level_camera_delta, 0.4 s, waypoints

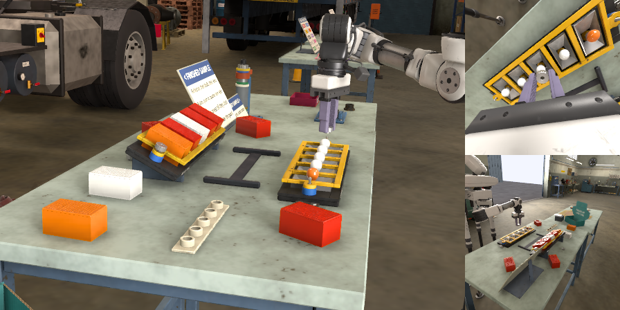R 235 300 1453, 0 100 0, -57 -1 -82, 25. Base. Camera 427, 1 25 97, 100 -4 0

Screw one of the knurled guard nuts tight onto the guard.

R518511660500448500495 B500500500
